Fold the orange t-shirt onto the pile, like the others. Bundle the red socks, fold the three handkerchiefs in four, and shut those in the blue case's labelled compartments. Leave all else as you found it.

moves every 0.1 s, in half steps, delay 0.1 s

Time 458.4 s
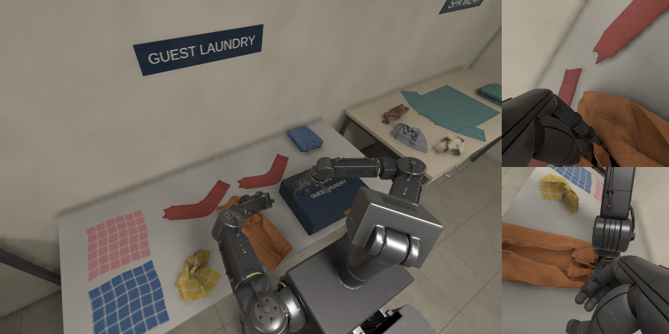C550 R567720392514599501401514491018t513524604i518554606m503555605r490555602l477557591e654658381 L505765401479597485556500417000t509460602i519459604m504454607r489457602l476456592e490682335

Lt504517503i498486501m500493498
Lt505517503i498489501m500495498r501494500l500494500
Lt501506501i499498500m500499499l501497500
Lt500500499i500501500
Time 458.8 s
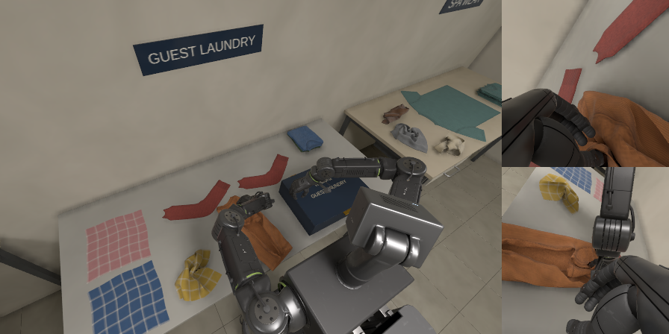C550 R567720392514599501401514491018t513524604i518554606m503555605r490555602l477557591e654658381 L505765401479597485556500417018t513476605i517445606m504447605r489448602l476447592e490682335

Lt499497500l501499500
hold
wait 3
L503494499501500498500
L507490504504500498500
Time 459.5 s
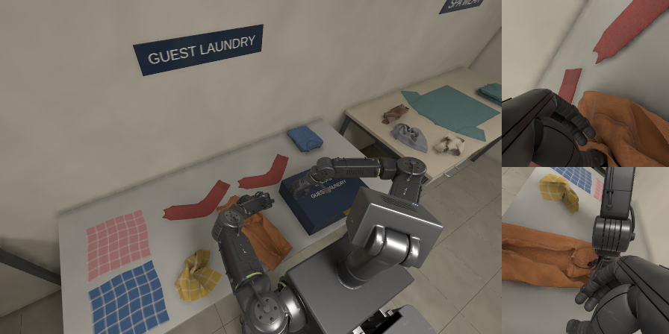C550 R567720392514599501401514491018t513524604i518554606m503555605r490555602l477557591e654658381 L505765401479597485556500417015t513474605i517447606m503447606r490447602l477445592e490682335

L511484509506500494500
L513480510507500492500
L514474508506500490500
L513466505507502488500
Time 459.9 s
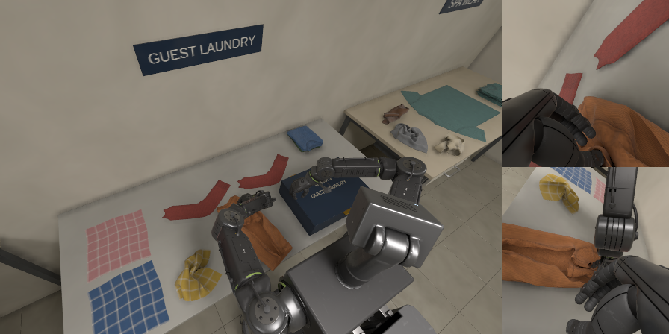C550 R567720392514599501401514491018t513524604i518554606m503555605r490555602l477557591e654658381 L508762403482598488556500417014t513474605i517447606m503447606r490447602l477445592e489681335

L512454500510506483500
L507442492514510480500e446460482
L500436479515516479500e429452471
L492434465512520479500e423452462
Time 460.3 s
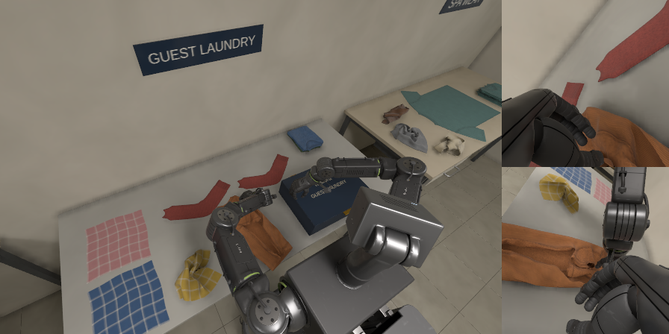C550 R567720392514599501401514491018t513524604i518554606m503555605r490555602l477557591e654658381 L510756403490599494554500416014t513474605i517447606m503447606r490446602l477445592e484677333

L483440449505528484500e418452450
L474448437499534490500e421452445
L467456425496538495500
L460462417495540497500
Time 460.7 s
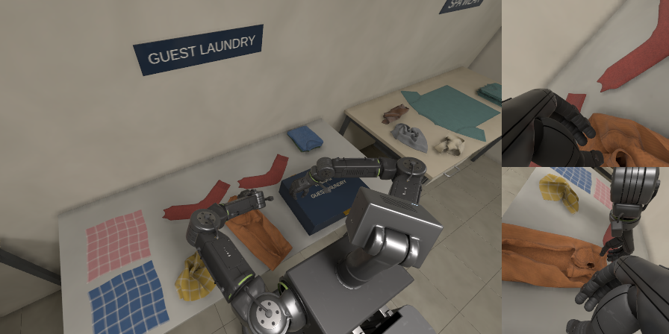C550 R567719392514599501401514491018t513524604i518554606m503555605r490555602l477557591e654658381 L508745396500600499540499408014t513474605i517447606m503447606r490446602l477445592e470668325

L459462411494540499500
L457464410494540499500e435452416
L457464410494540499500e442452413
L457464410494542499500e450452411
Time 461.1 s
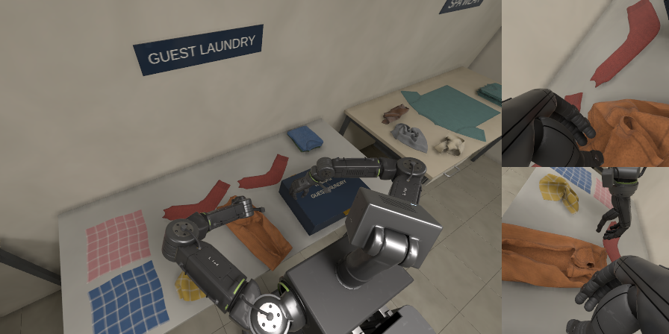C550 R567719392514599501401514491018t513524604i518554606m503555605r490555602l477557591e655658381 L500738380500600497514497401014t513474605i517447606m503447606r490446602l477445592e454658308

L458462409494540499500
L458462404494540499500e459470395
L458460402493538500500e460480382
L455460398493536500500e468496375
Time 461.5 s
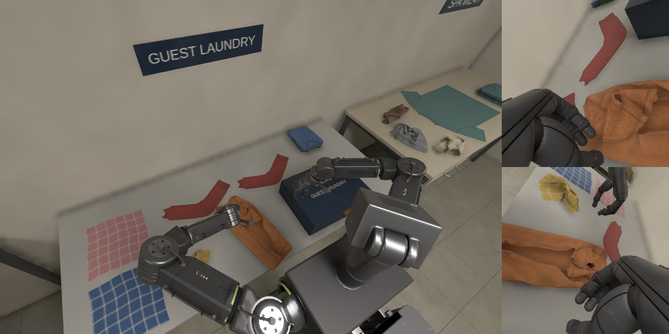C550 R567719392514599501401514491018t513524604i518554606m503555605r490555602l477557591e654658381 L492731365499600494490494401014t513474605i517447606m503447606r490446602l477445592e446652289

L454456397492536502500e474502365
L455456395492536502500
L459456400492536502500e495510370
L463460405493534500500e505518380
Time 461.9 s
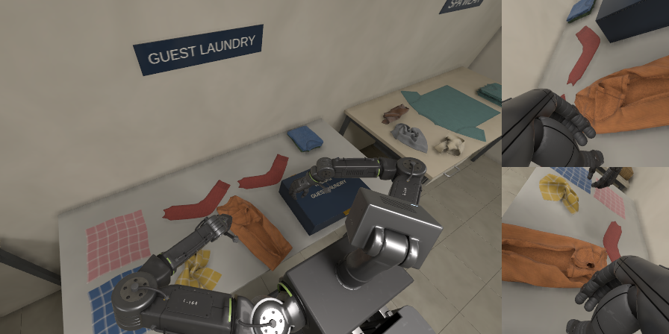C550 R566719392514599501401514491018t513524604i518554606m503555605r490555602l477557591e654658381 L484724347496599491469490405014t513474605i517447606m503447606r490446602l477445592e442653265

L467464414493530500500
L470470427495524501500
L481480452
hold
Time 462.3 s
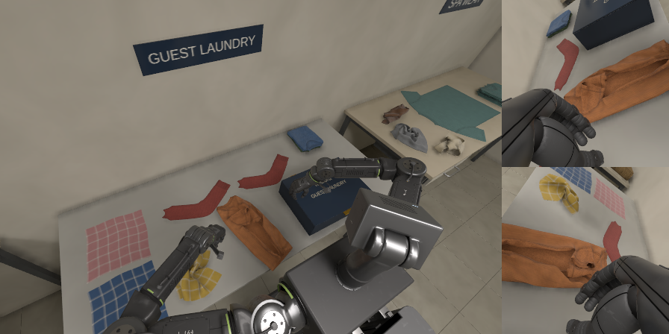C550 R566719392514599501401514491018t513524604i518554606m503555605r490555602l477557591e654658381 L478717333494599489454488412014t513474605i517447606m503447606r490446602l477445592e444656249

L498498492497502501500
hold
hold
hold
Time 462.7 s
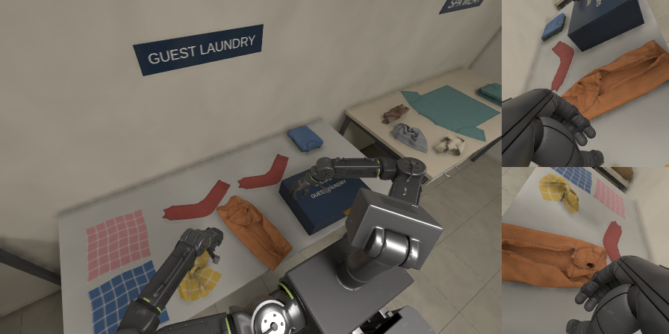C550 R566720392514599501401514491018t513524604i518554606m503555605r490555602l477557591e654658381 L477717331493599488452487413014t513474605i517447606m503447606r490446602l477445592e444657248

Le500510504
Le497518501
Re498502503 Le500528500
Re498502503 Le501530498
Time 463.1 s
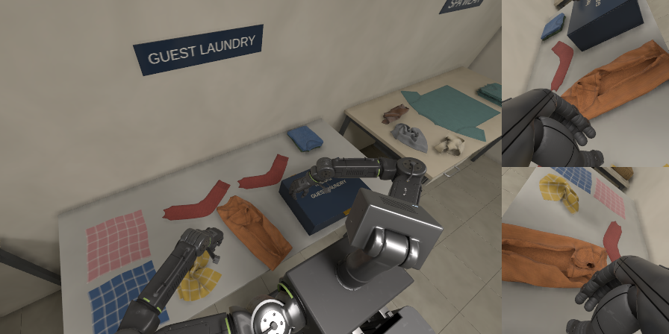C550 R566719392514599501401514491018t513524604i518554606m503555605r490555602l477557591e654658381 L478717331493599488452486413014t513474605i517447606m503447606r490446602l477445592e444657248

Re498500503 Le501528498
Le502528501
Re498500503 Le501526498
Re499500502 Le503528499
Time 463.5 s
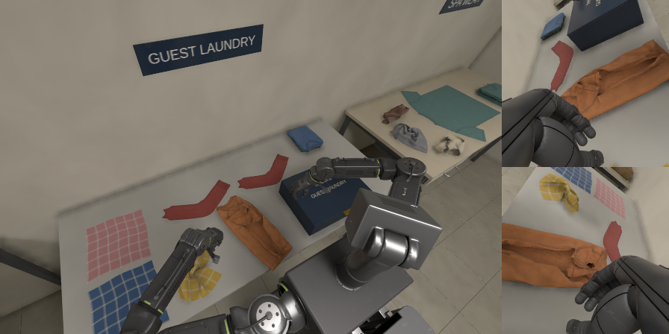C550 R566720392514599501401514491018t513524604i518554606m503555605r490555602l477557591e654658381 L477717331493599488452486413014t513474605i517447606m503447606r490446602l477445592e444663247

Le504534500
hold
Le504532500
R501500498 L500498500500500500500e503534502
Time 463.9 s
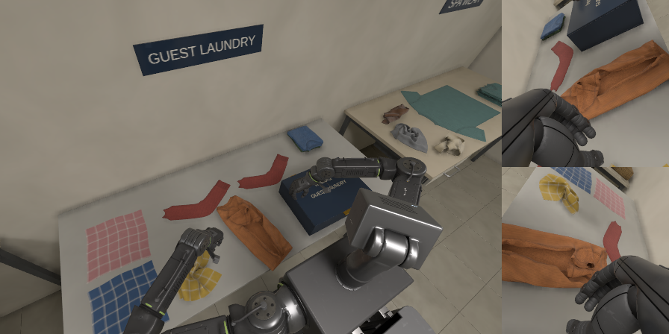C550 R566719392514599501401514491018t513524604i518554606m503555605r490555602l477557591e654658381 L477717331493599488452486413014t513474605i517447606m503447606r490446602l477445592e445668247

L501500498e506544501
Rt500498500i500502499m500502500r500502500l500502500 Lt500501500l500499500e506542501
R496508495500504500500t500493500i500508499m500507500r500508500l500507500 L510510506500496500500t500506500i500494500m500494500r500494500l500494500
R492520491499506502500t500490500i500511500m500510500r500510500l500509500 L523524516501490498500t500512500i500489500m500488500r500490500l500489500e506550522
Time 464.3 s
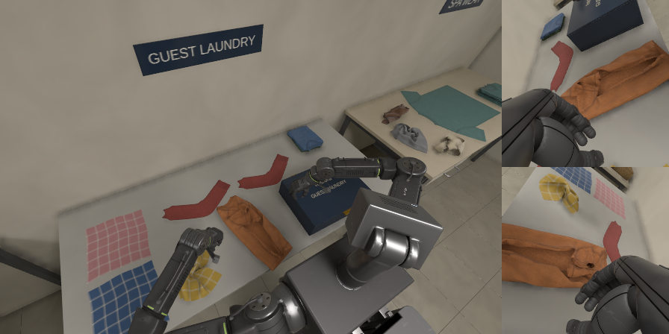C550 R566720392514599501401514491020t513523604i518555605m503556605r490556602l477558591e654658381 L477717331494599488452486413015t513474605i517447606m503447606r490446602l477445592e446675247

R486530485499510502500 L538538527502480497500i500489500r500490500l500489500
R482538483496514502500l500504500 L547548534500474496500r500493500
R482544480496518502500 L554554538500468496500
R480546479496518502500 L559556541503468495500
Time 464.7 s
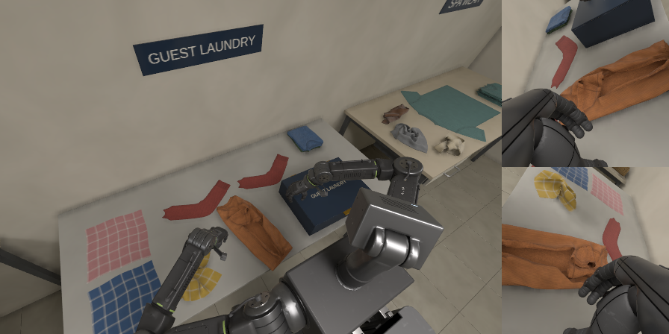C550 R563725390513599499401513497038t513514604i518565605m503565605r490565602l477566591e651660383 L484724336497599487463487408037t513485605i517436606m503435606r490436603l477434592e447686254

R478548478498518503500 L561558542503466495500
R477548475496518502500 L563560543503466495500
R478550474496518502500 L563562539503466495500e546590548
R480550470496518502500 L566562534503466495500
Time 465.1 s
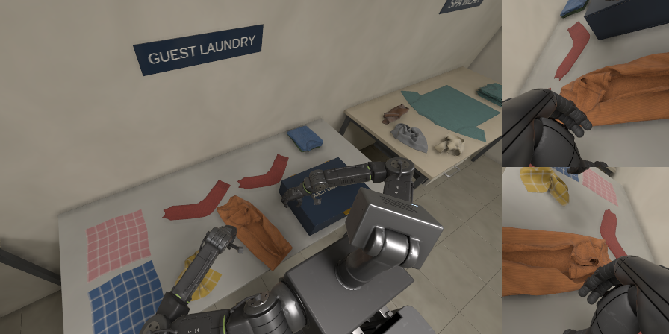C550 R560733387512599496401512507039t513514604i518565605m503565605r490565602l477567591e648662385 L493733343502599488480488403038t513486605i517435606m503435606r490435602l477433592e451696260

R484552463497518505500 L569560521505468496500
R488554454496520507500 L574556508506470497500
R492558447497520510500 L577556494506470497500
R493558440497520510500 L580554486507470495500
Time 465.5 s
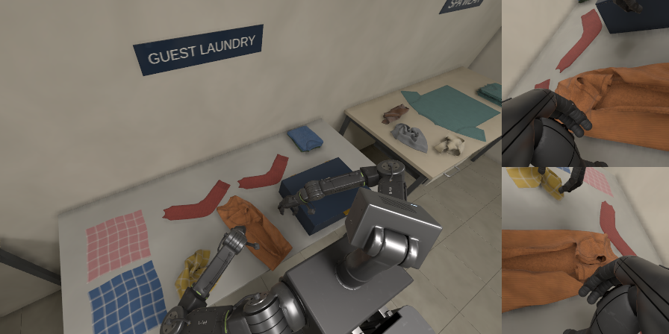C550 R556744380508599492402510520039t513514604i518565605m503565605r490565602l477567591e645671386 L507745348508599491501491400038t513486605i517435606m503435606r490435602l477433592e463714266

R494558439497520510500 L578554481507470495500
R497558438495520509500 L579554476509470496500
R499556437497520510500 L577552471510472499500
R505552436497518512500 L575548463512472500500
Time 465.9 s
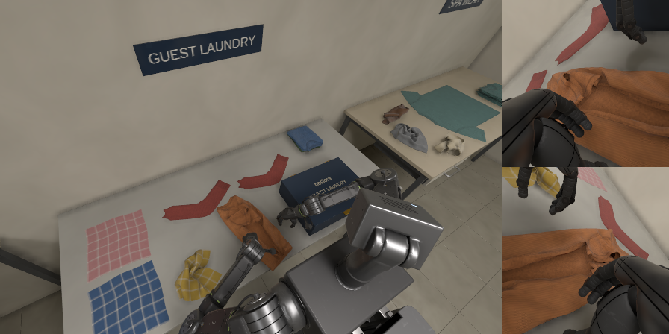C550 R555754369502599488405505531039t513514604i518565605m503565605r490565602l477567591e644682383 L521755345512599497520495402038t513486605i517435606m503435606r490435602l477433592e476724262

R509548436503516515500e515560467 L572542456515474502500
R514542436503514518500e519556463 L569538450517474503500e588532428
R515536442504512516500 L559532451517478503500e593524420
R513528450504510514500 L549528452514484504500e588516419
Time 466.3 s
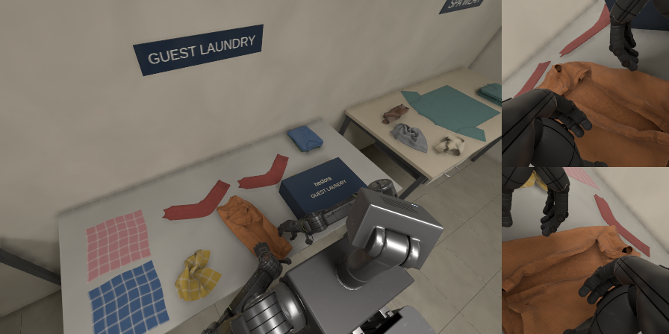C550 R556763358492599489409497540039t513514604i518565605m503565605r490565602l477567591e647692377 L533763337511599508535504406038t513486605i517435606m503435606r490435602l477433592e491730251

R508518466 L531518467510490503500e560506445
L517510482
hold
hold
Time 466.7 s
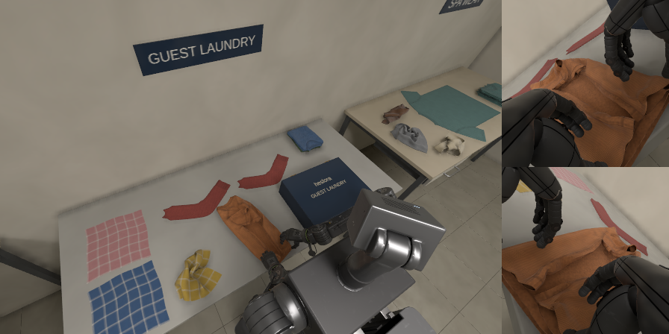C550 R558766353487599491410492544039t513514604i518565605m503565605r490565602l477567591e649696374 L538765333509599514541509409038t513486605i517435606m503435606r490435602l477433592e498731244

R500500500 L498500499
hold
L499498497e533502480
L501498498e577500455
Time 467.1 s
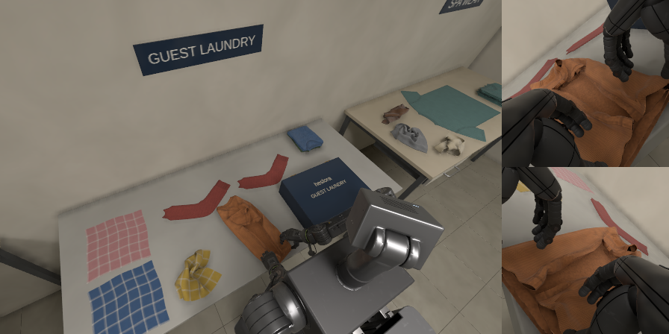C550 R557766353487599491410492543039t513514604i518565605m503565605r490565602l477567591e649696374 L538766333509599514541509409038t513486605i517435606m503435606r490435602l477433592e499731243

Le617496438
L499498497500500500500e636488440
L499500497e646478448
Le649468462
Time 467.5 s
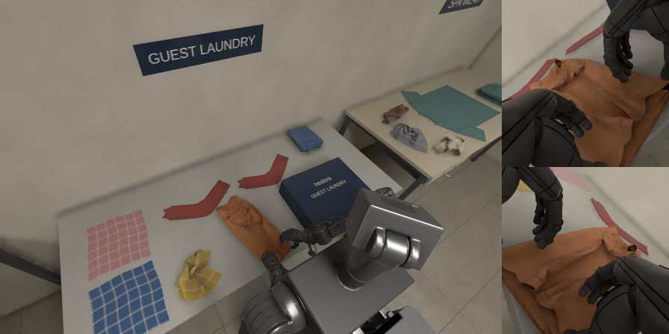C550 R558766353487599491410492543039t513514604i518565605m503565605r490565602l477567591e649696374 L538765333510599513540508409038t513486605i517435606m503435606r490435602l477433592e521730233

Le653460475
L498500496e647454490
L498500496e608464498
hold
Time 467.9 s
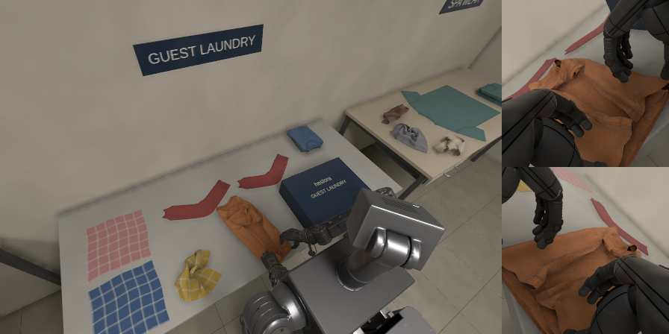C550 R558766353487599491410492543039t513514604i518565605m503565605r490565602l477567591e649696374 L538765333510599513540508409038t513486605i517435606m503435606r490435602l477433592e545723230

hold
hold
hold
B500499501
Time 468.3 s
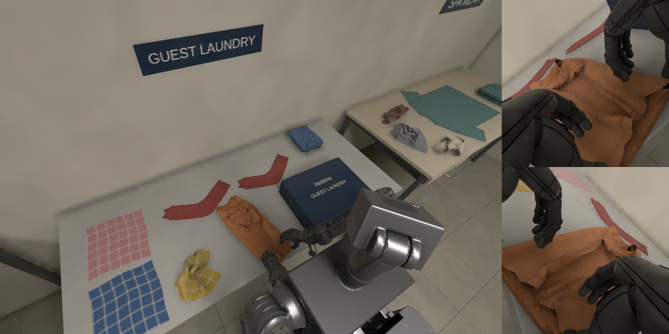C550 R558766353487599491410492543039t513514604i518565605m503565605r490565602l477567591e649696374 L538766333509599514540509409038t513486605i517435606m503435606r490435602l477433592e547722230

R498500499 L498500499 B499498503
R497500498502502501500 L496500500500502500500 B499496505
R495500497502504501500 L493500500500504500500 B498494507
R495500497500506500500 L490500501500504500500 B497493510
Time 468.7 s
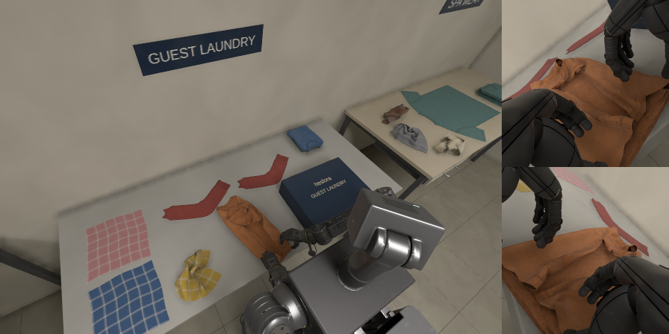C550 R558766353487599492410492543039t513514604i518565605m503565605r490565602l477567591e649697376 L538766333509599514541509409038t513486605i517435606m503435606r490435602l477433592e548723230

R494500499500506500500 L489498503500506500500 B496491512
R492498498500506500500 L487498502500506500500 B496489514
R489498498500506500500 L485498503500508500500 B496488515
R489500498500508500500 L484500504500508500500 B496487517
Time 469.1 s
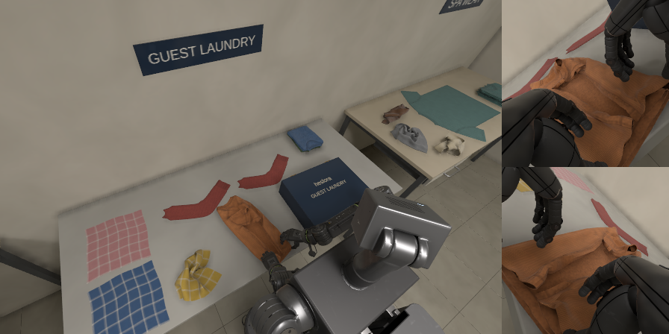C550 R558766353486599491410491543039t513514604i518565605m503565605r490565602l477567591e648698379 L539766332509599513541509409038t513486605i517435606m503435606r490435602l477433592e551724230

R489500498500510500500 L481500505500508500500 B495486518
R488500497500510500500 L481500505500508500500 B495485519
R488498497500510500500 L481498505502510501500 B495485520
R488498497500510500500 L481498505502510501500 B494484521
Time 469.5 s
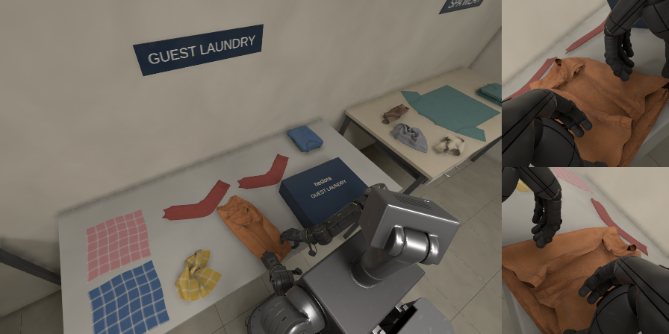C550 R558766353487599491410492543039t513514604i518565605m503565605r490565602l477567591e647700384 L539766333509599513541509409038t513486605i517435606m503435606r490435602l477433592e554727231

R487498499500510500500 L478500506500510500500 B494484521
R488500497500510500500 L479500504500510500500 B495484521
R488500497502508501500 L479500504500510500500 B495485520
R487500499502508501500 L479500504500510500500 B494485520
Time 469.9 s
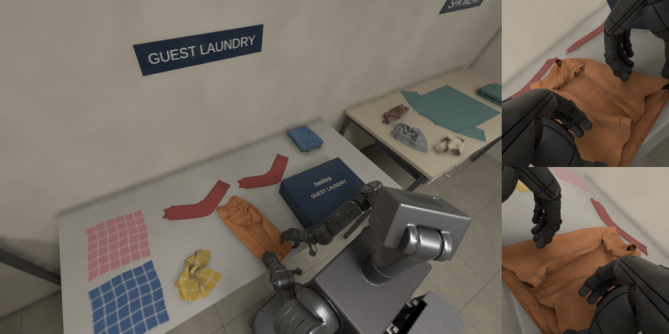C550 R558766353487599491410492543039t513514604i518565605m503565605r490565602l477567591e645702387 L539766333509599514541509409038t513486605i517435606m503435606r490435602l477433592e556729232

R488498497500508500500 L481498505500508500500 B495485519
R489498496500510500500 L485498503501508498500 B495486518
R490500497500508500500 L486498504500508500500 B496488516
R491500499500508500500 L485500503500508500500 B496489515
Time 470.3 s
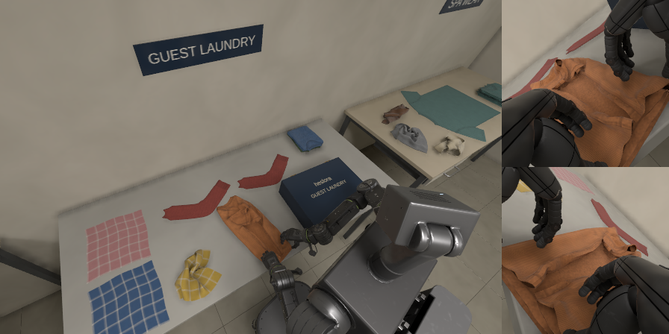C550 R558766353486599491410492543039t513514604i518565605m503565605r490565602l477567591e643705392 L539766333509599514541509409038t513486605i517435606m503435606r490435602l477433592e559731233

R492500498500506500500 L486500501500506500500 B497490513
R492498498500506500500 L487500502 B497492511
R494498499 L493500500500504500500 B497493508
L493500500 B498495506
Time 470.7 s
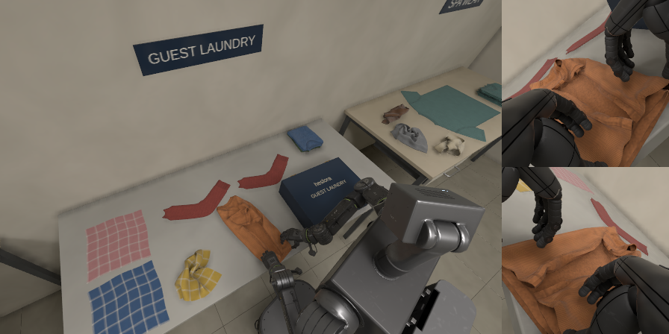C550 R558766354486599491410492543039t513514604i518565605m503565605r490565602l477567591e642706394 L539766333509599513541509409038t513486605i517435606m503435606r490435602l477433592e560731233

R497500498502502501500 B499497504
hold
hold
L499498497
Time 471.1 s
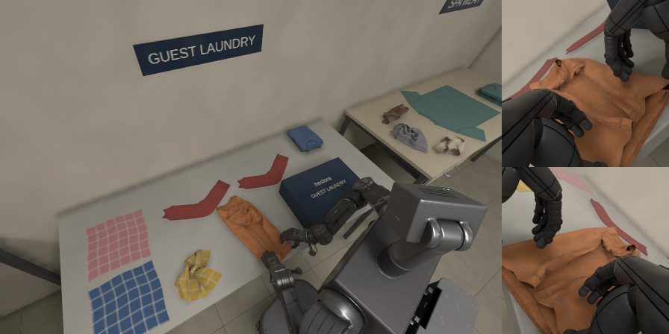C550 R558766354486599491410491543039t513514604i518565605m503565605r490565602l477567591e641707395 L538766333509599513541508409038t513486605i517435606m503435606r490435602l477433592e561732233

R502498497
hold
hold
hold
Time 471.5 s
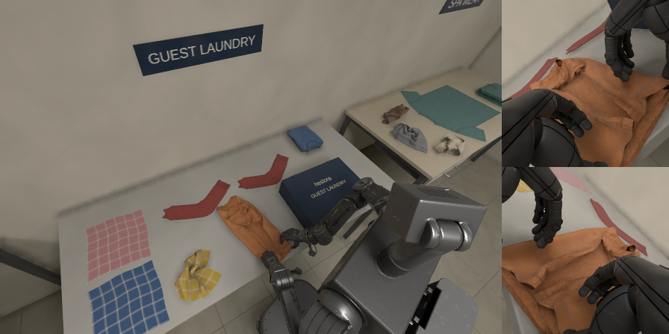C550 R558766354486599491410491544039t513514604i518565605m503565605r490565602l477567591e641707395 L538766333509599513541509409038t513486605i517435606m503435606r490435602l477433592e561732233

R502504497 L502504497
R503510495 L505510496
R504518493 L507520492
R503524490 L509526492
R504528489 L510530490
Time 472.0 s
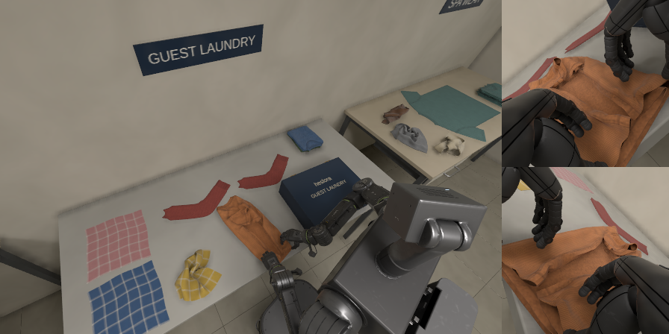C550 R558767353486599491410491544039t513514604i518565605m503565605r490565602l477567591e642707394 L539767333509599513541508409038t513486605i517435606m503435606r490435602l477433592e561731233

R504528489 L510530490
R505524491 L509524492
R504520493 L507518492
L505510496
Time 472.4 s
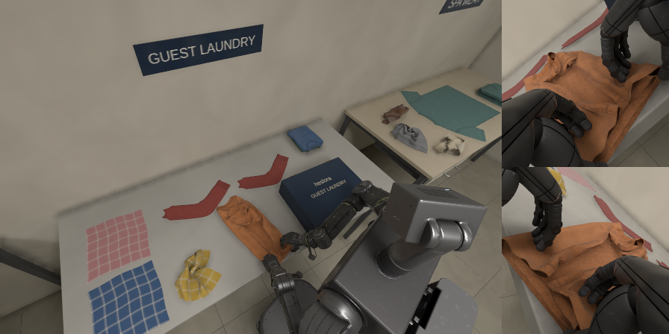C550 R559773351486599491410491544039t513514604i518565605m503565605r490565602l477567591e642710392 L541773331509599513541509409038t513486605i517435606m503435606r490435602l477433592e563730231

hold
L501502498
hold
Lr500500499
Rt500503501i500497500m500498501r500497500l500496500 Lt500495500i500504500m500503500r500503499l500502500
R500500500t500505500i500495500m500495500r500495500l500494500 L500500500t500493500i500506500m500505500r500505500l500504500
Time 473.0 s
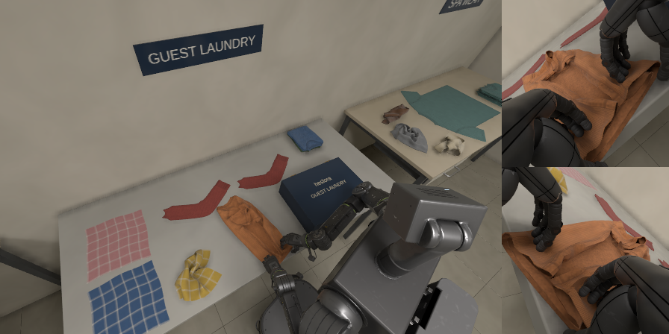C550 R559774351486599492410491544039t513514604i518565605m503565605r490565602l477567591e642710391 L541774331509599513541509409038t513486605i517435606m503435605r490435602l477433592e563730231

R497502501i500495500r500495500 L499502502i500506500m500505500l500504500
Rt500505500i500495500m500495500r500495500l500495500 Lt500494500i500507500m500505500r500504500l500505500
R496502500t500504500i500494500m500495500r500495500l500495500 L499502502t500495500i500507500m500505500r500505500l500504500
Ri500494500r500495500l500495500 L499502502t500495500i500507500m500505500r500505500l500505500
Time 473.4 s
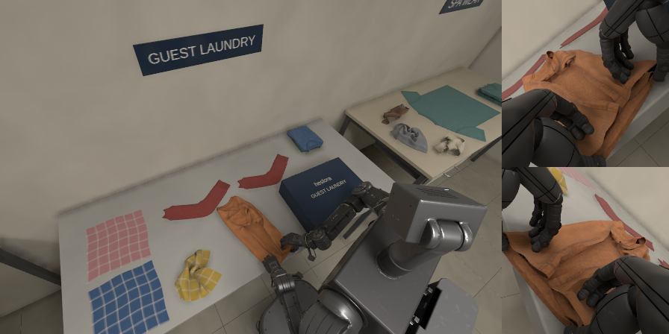C550 R558774351486599492410491544029t513519604i518559606m503561605r490559602l477560591e641710391 L541774331509599514541509409025t513478605i517442606m504440605r490440602l477438592e563730231

R497502501t500504500i500494500m500496500r500495500l500495500 L498502503t500495500i500507500m500505500r500505500l500505500
R497502501t500504500i500494500m500496501r500495500l500495500 Lt500495499i500507499m500505500r500505500l500505500
R496502500t500505500i500494500m500496501r500495500l500496500 L499502502t500494499i500508499m500505500r500505500l500505500
R496502500t499505500i500493500m500496501r500495500l500496500 L499502502i500507499m500505500r500505500l500505500
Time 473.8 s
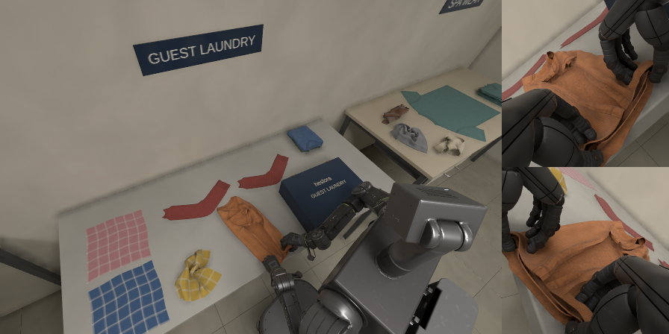C550 R558774352486599492410491544018t513523605i518552606m503555605r490552602l477553591e641710391 L540774332509599514541509409011t513472604i517451606m504446605r490447602l477445592e563731232

R497502501t499505500i500493499m500495500r500495500l500496500 L499502502i500506500m500504500r500505500l500505500
R497504501t499505500i500493499m500495500r500495500l500496500 L499502502t499497500i500505500m500504500r500505500l500505500
R497504501t500506499i500493499m500496500r500495500l500496500 L499504502t499496500i500506499m500504500r500505500l500505500
Rt500506500m500496501r500495500l500496500 Li500507498m500504500r500505500l500505500
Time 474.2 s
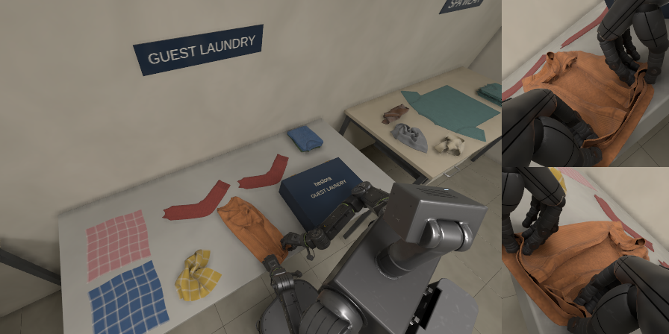C550 R557774352486599492410491544008t513527605i518546606m504549605r490547602l477548591e641710392 L540774333509599514541509409004t513470605i518456606m504451605r490452602l477451592e562731233

Rt500507500i499494499m500496501r500494500l500496500 Lt500494499m500504500r500505500l500506500
Ri499493498r500494500l500496500 Lt500498499m500504500r500505500l500506500
Rt500504499m500499500r500494500l500495500 Li500502499m500504500r500506500l500506500
Rt501515495i499492497m500497499r500497499l500495500 Lm500505500r500506500
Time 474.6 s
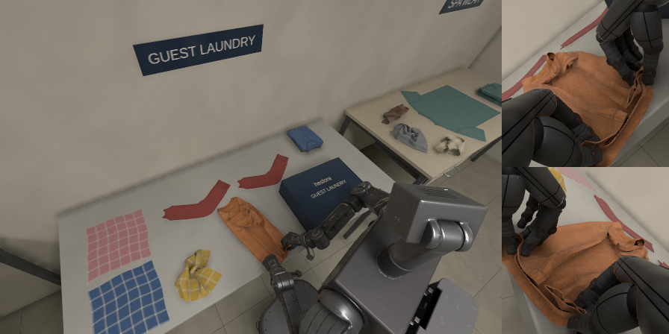C550 R557773352486599492410491544005t513528606i518544606m504547605r490541603l477544592e640710392 L540774333509599514541509409003t513471605i518458605m504454605r489456603l476457592e562731233

Rt503533484i498483492m500492496r500498499
Rt506546471i497475486m501488494 Lm500504500
Rt507547467i497472484m501488493 Lt500496499m500505500
hold
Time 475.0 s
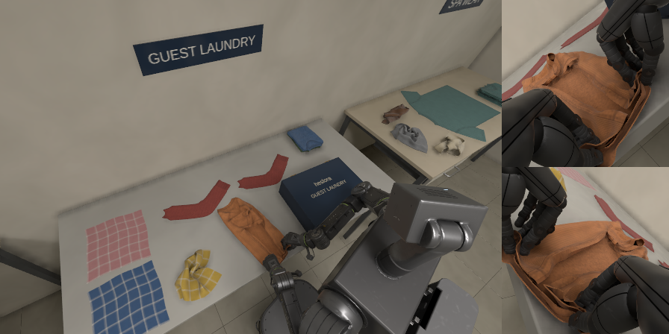C550 R557774352486599492410491544001t514531605i518544606m506545604r489539602l477540592e640710392 L540773333509599514541509409001t513473605i518460605m503458605r489461603l476460592e562731233

Rm498488494 Lt501488497i499506498m500502499
Lt503470487i498515493m501506496
L500504496t506456474i496522487m501510493
R501498498498498496500 L500500496498500496500t507454469i496525484m501512493
R502492497495498493500 L502494497494502494500
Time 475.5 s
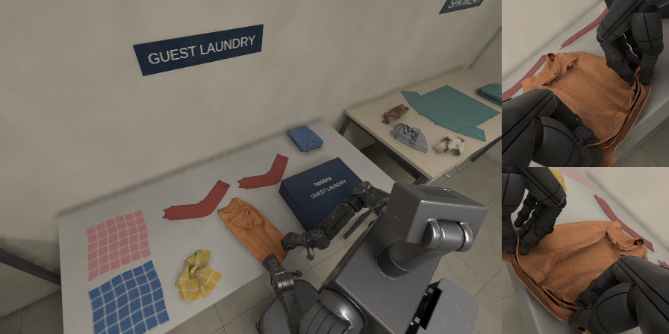C550 R557774352486599491410491544001t514531605i518544606m507546604r489539602l477540592e640710392 L540773333509599513541509409000t513471605i518460605m504459605r489461603l477460592e562731233

R503488495493498489500 L502488497489502491500m501512493
R504484493490498485500 L505482496486502492500
R507482492490496485500 L508482491486502492500t508458470m501511493
R510482487492496486500e486482517 L511482488486504492500
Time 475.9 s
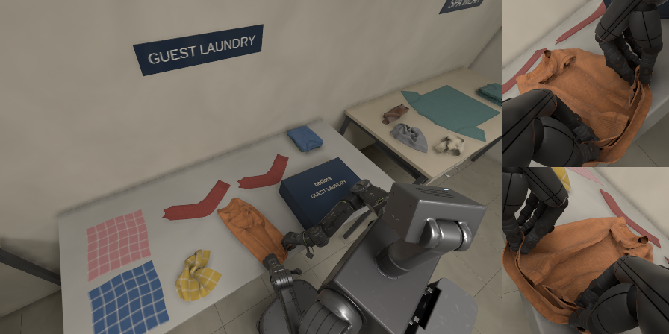C550 R558772351493599486410499543001t514531605i518544606m507546605r489539602l477540592e639709393 L541771332513599507540501408000t512467604i518460605m503460604r489462603l477460592e561732234

R513486485494496490500 L515486486491504492500m501512493
R515490481495496493500 L516490484492504493500
R517492482495496493500 L518494481494504494500
R517496482495496493500 L518496481493504496500
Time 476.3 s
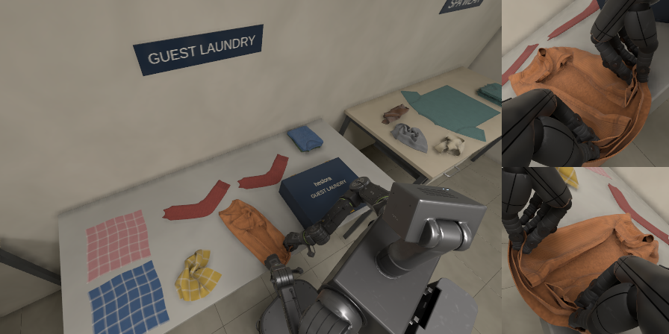C550 R560769348500598482409507540001t514531605i518544606m507546605r489539602l477540592e638706395 L544769329518598500538493408000t512467604i518460605m503460604r489462603l477460592e560732235

R516496484 L516496484495504497500
R513498485498498496500 L512498486495502497500
R509498489 L508498491
hold
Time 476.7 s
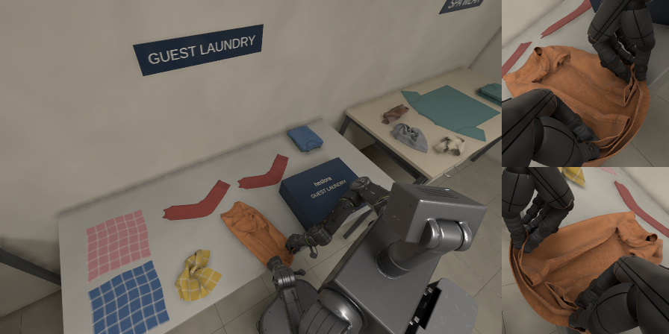C550 R563769346502598480408510539001t514531605i518544606m507546605r489539602l477540592e638706395 L546769327520598497536490407000t512467604i518460605m503460604r489462603l477460592e561732234

hold
L501500498
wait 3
R497486505499500497500 L493486505
R490472513498500496500 L484474512498500499500e472510521
R486460520497500494500 L476458521495500497500e452516535
